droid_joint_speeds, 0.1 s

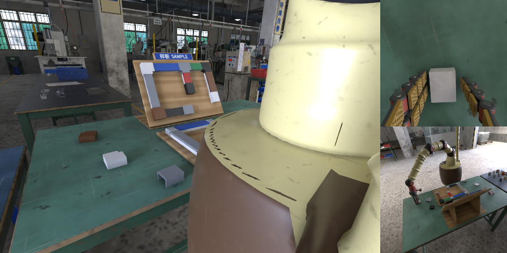R joints 75 53 24 53 0 50 42, 230 -728 29, 0 0 -100, -89 46 0, 58. Torso joints 287. Base. Camera 9 291 307, 61 -71 -36, -75 -66 2

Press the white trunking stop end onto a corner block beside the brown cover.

[0.00, 0.02, -0.01, -0.02, 0.00, 0.02, 0.00, 0.86, 0.000, 0.000, 0.000, 0.00]
